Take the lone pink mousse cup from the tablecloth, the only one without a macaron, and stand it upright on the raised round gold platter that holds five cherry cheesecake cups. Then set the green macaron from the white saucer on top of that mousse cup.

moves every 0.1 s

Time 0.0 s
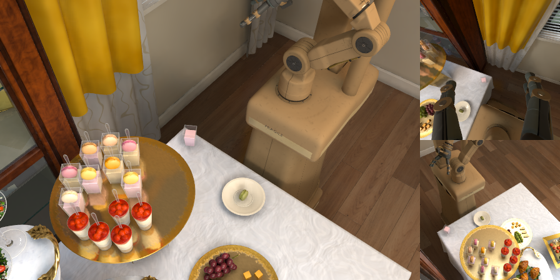C552 R521671495427566517526503597106t500437622i510562623m490562623e595665457

R498500500
R492508503499499498500t500506500i500494500m500494500
R483521508497498496500t500512500i500489500m500489500
R478530510496498495500i500489500m500489500
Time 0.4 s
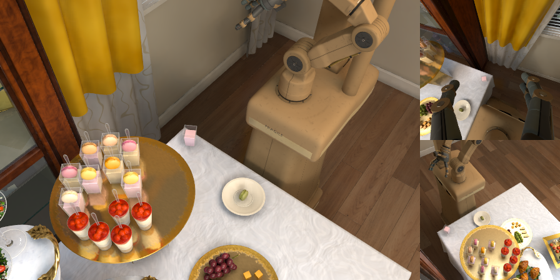C552 R517677497429569514524505597096t500445623i510554624m490554624e594663459

R478533509497498494500t500510499i500490499m500490499
R478534507497498494500t500507499i500490499m500490499
R478535506497498494500t500506500i500491500m500491500
R478536504497498494500t500505500i500495500m500495500
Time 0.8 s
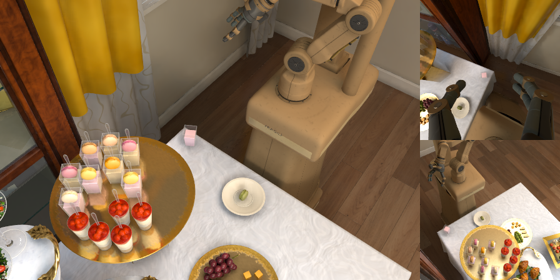C552 R508692500435576508521508597076t500453622i510543623m490543623e590656467

R478538501498498494500i500499500m500499500
R478540498499498494500t500505501i500492500m500492500
R479541496499497494500t500498500i500498500m500498500
R479542493500497494500t500502500
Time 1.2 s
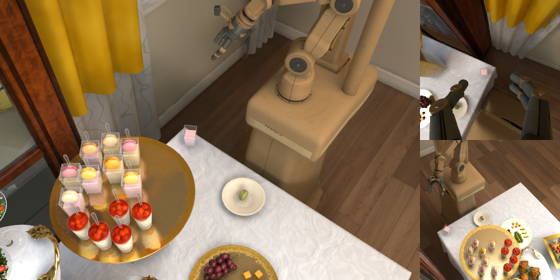C552 R499711499443582504518508598069t500456623i510539623m490539623e580649477

R479542490501497494500t500511499i500493500m500493500
R480543488501497494500t500503500i500501500m500501500
R481545487501498495500i500502500m500502500
R483545486502498496500t500496500
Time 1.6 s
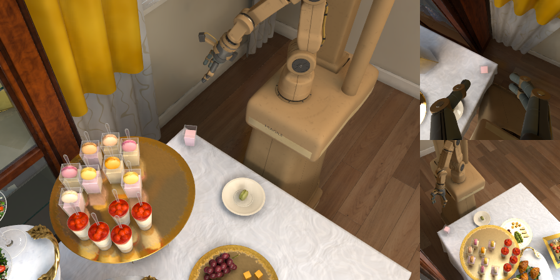C552 R491728495450586503515505599063t500461623i510538623m490538623e561646485

R485545486502498497500
R488546486501499498500
R491546486502499498500
R494544486
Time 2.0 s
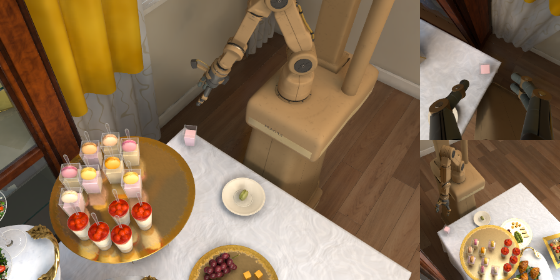C552 R486751489454589505513501599068t500459622i510540623m490540623e538651485

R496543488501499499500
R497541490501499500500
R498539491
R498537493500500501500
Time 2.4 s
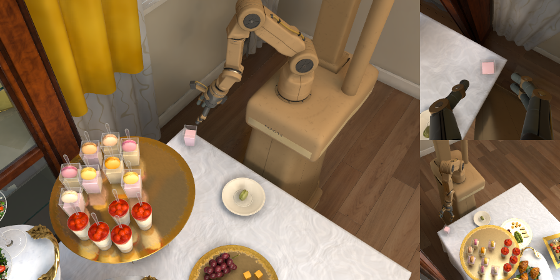C552 R485767485454589506513500599068t500459622i510540623m490541623e521664482

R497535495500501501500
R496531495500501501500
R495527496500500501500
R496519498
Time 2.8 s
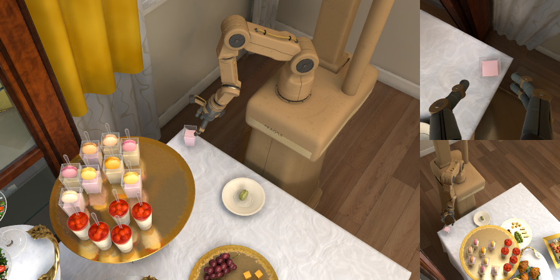C552 R484781483453588507514500599068t500458622i510540623m490540623e511678479

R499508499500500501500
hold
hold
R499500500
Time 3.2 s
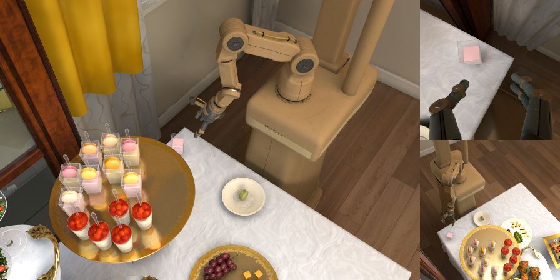C552 R484783483452587507514500599068t500458622i510540623m490540623e510680478

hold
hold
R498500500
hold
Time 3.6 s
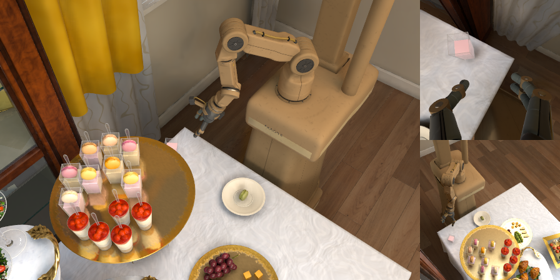C552 R483783483452587507514500599068t500458622i510540623m490540623e510680479

hold
R498500499
R494500494500499500500
R488500489
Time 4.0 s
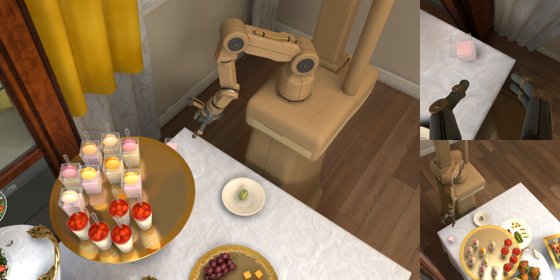C552 R481783481452587506513500599068t500458622i510540623m490541623e510680478

R481500483500498500500
R476500478499497501500
R476500478499497501500
R478500481500497500500
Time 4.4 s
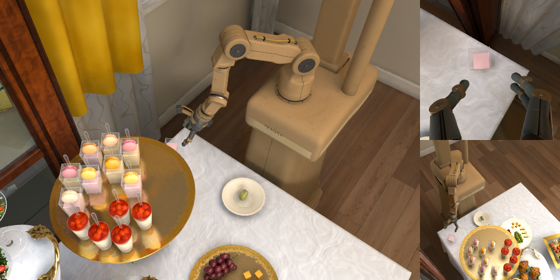C552 R472783472451587504509500600068t500458622i510540623m490541623e511681473

R483500486
R489500490
R494500495
hold
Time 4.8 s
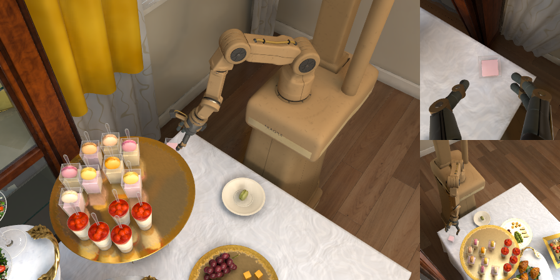C552 R468783468451587504508500600068t500458622i510540623m490541623e511683470

hold
hold
R500500499500500499500
R499501499t500504500i500497500m500497500
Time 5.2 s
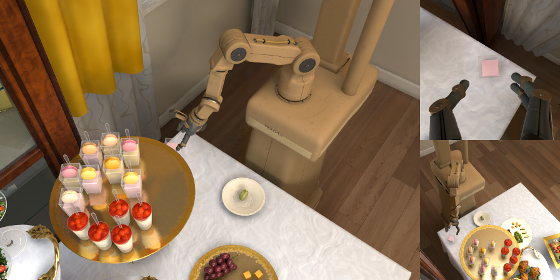C552 R468783468452588504508500600068t500459622i510540623m490540623e511683470

R495507500t500506500i500495500m500495500
R492514501500499500500
R488521502t500503500i500495500m500495500
R486525502i500496500m500496500
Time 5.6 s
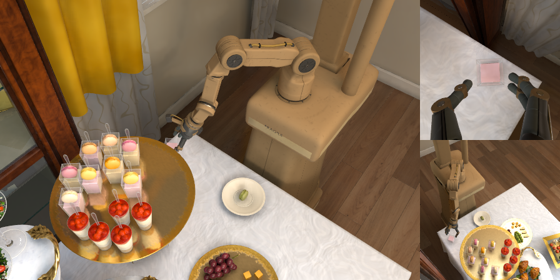C552 R465789469452588504507500600058t500464622i510536623m490536623e508689471

R487522501500499501500t500502500
R490517501t500503500i500498500m500498500
R493513501t500510499i500493499m500493499
R495509500t500502500i500498500m500498500
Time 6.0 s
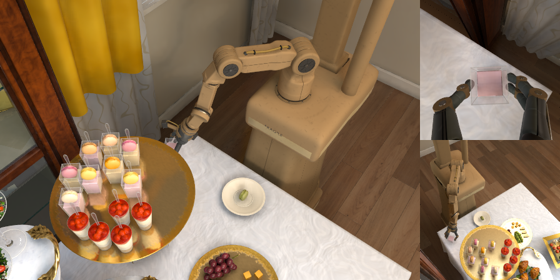C552 R460798469452587503506500600047t500469622i510531623m490531623e507698472

R497505500t500499500i500501500m500501500
Ri500503500m500503500
Ri500502500m500502500
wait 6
Rt500505500i500495500m500495500
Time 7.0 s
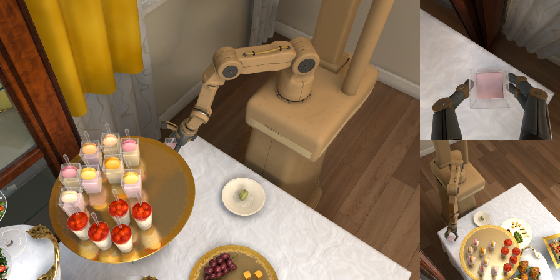C552 R459798469451587503506500600052t500467622i510533623m490533623e506699472

hold
Rt500505500i500495500m500495500
Rt500505500i500495500m500495500
Rt500505500i500495500m500495500
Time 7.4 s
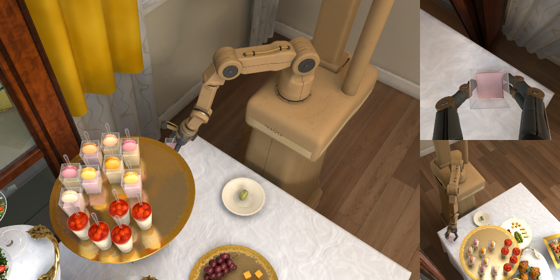C552 R459798469451587503506500600041t500472622i510527623m490527623e506699472

R500500500t500505500i500495500m500495500
Rt500501500i500499500m500499500
Rt500506498i500496499m500496499
Rt500512497i500492498m500492498
Rt500515495i500489497m500489497
R500496500t500514496
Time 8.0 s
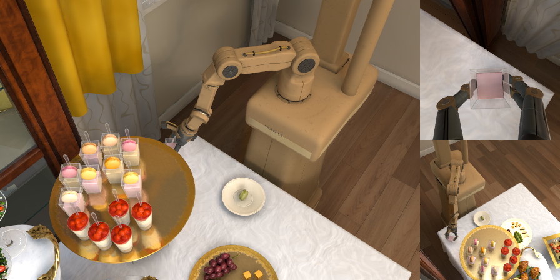C552 R460798469451587503506500600038t500474622i510526623m490525623e506699472

R500490500t500515496i500488498m500489498
R500480499500499499500t500514496
R500470498500497499500
R501462496500494500500
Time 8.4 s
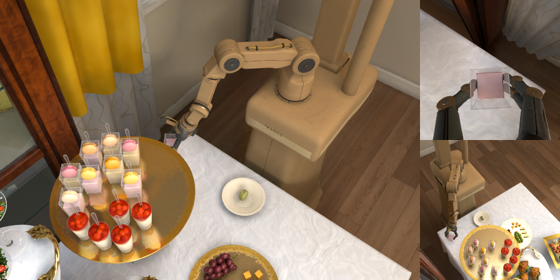C552 R460792469452588502505500600037t500474622i510526623m490525623e508691472

R503455492500491500500
R505451488500489500500
R507451485500487500500
R508451483500486499500
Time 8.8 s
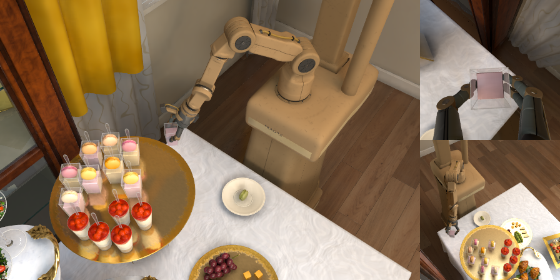C552 R462769464452587494488500599037t500474622i510526623m490525623e515673473

R507451482499486499500
R507451481499487500500
R508450481500488500500
R507450480501490499500
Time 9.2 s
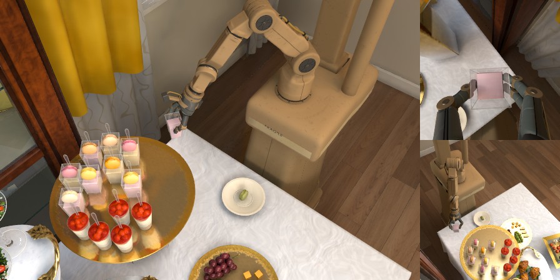C552 R466749457453587485471501596037t500474622i510526623m490525623e528659474

R506450480500491499500
R505453476500492500500
R503457471500492500500
R500464465500492500500
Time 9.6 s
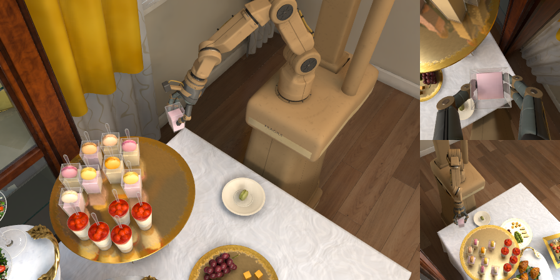C552 R469728447456588480459500591037t500474622i510526623m490525623e538652474

R497473457499491500500
R493484452499490499500
R490494449500491499500
R488500449499492500500
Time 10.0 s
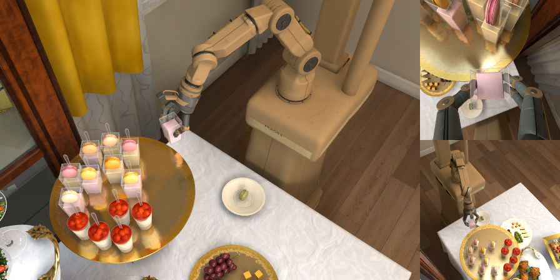C552 R467718425460588475446499584037t500474622i510526623m490525623e534657467

R488504450498492501500
R489505456498493501500
R491504463499495501500
R492503471499496501500
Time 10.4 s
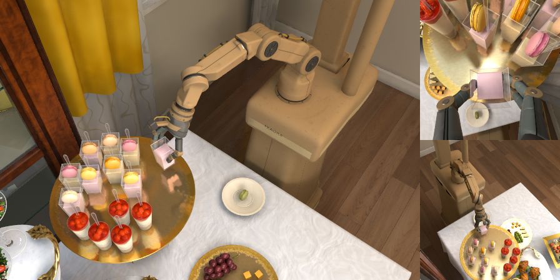C552 R463719407462588471438500579037t500474622i510526623m490525623e526669455

R494502480499497500500
R496501488
hold
hold
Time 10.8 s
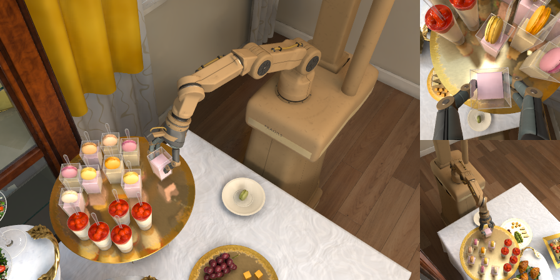C552 R462720399463588469436500577037t500474622i510526623m490525623e523678451

hold
hold
hold
R499506500
R499511501
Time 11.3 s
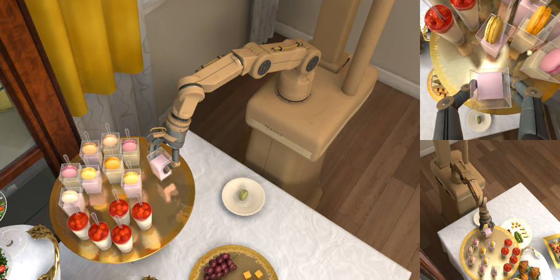C552 R461721399463588469436500577037t500474622i510526623m490525623e523678451

R499511501
R500509501
R500507501
R499505501
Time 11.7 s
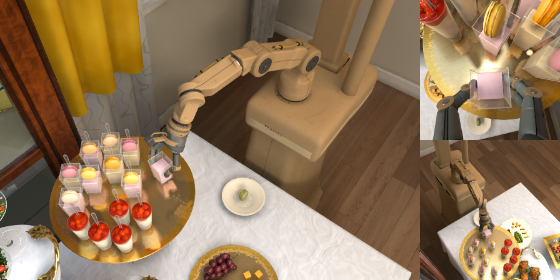C552 R461726399463588469436500577037t500474622i510526623m490525623e523677451

R499503501
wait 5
R499501501
hold
hold
Rt500507499i500494499m500494499
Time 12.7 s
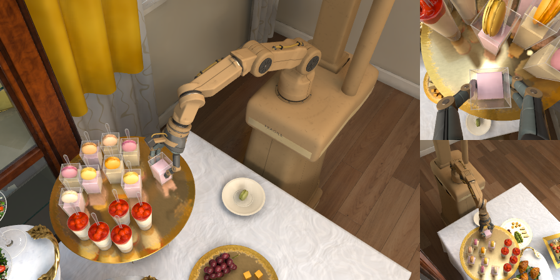C552 R461726400463588469436500577037t500474622i510525623m490525623e523677452

Rt500500499i500499500m500499500
Rt500499500i500501500m500501500
Rt500499500i500502500m500502500
Rt500499500i500503500m500503500
Rt500498500i500503500m500503500
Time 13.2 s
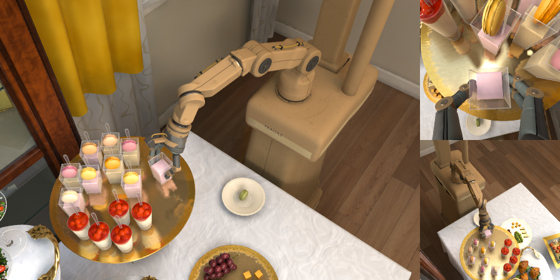C552 R461727400463588469436500577042t500472622i510528623m490527623e523677452

Rt500493500i500507500m500507500
hold
Rm500505500
hold
hold
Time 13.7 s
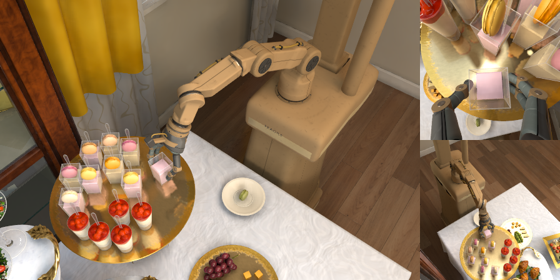C552 R461727400463588469436500577054t500465622i510533623m490533623e523677452

hold
R503499503
R509498508
R517495516
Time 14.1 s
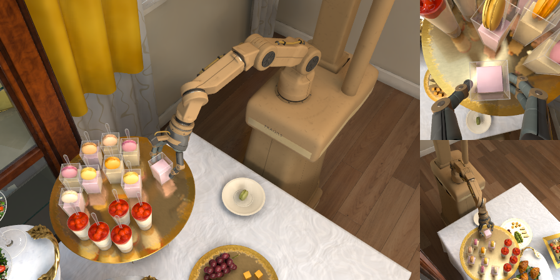C552 R464726402463587469436500577055t500465622i510534623m490534623e525673453

R526493523501500499500
R534495527501499498500
R540499527501498498500
R542507524502498497500
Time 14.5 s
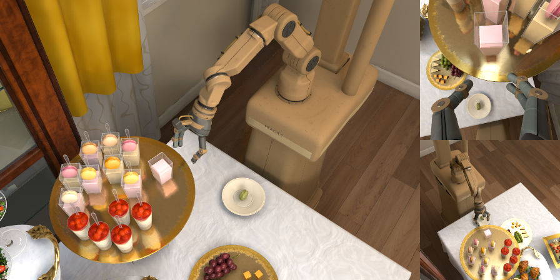C552 R480725413464588469435500576055t500465622i510534623m490534623e536657462

R541517520503497497500
R538527516503496497500
R535536513502495497500
R531541511502495497500
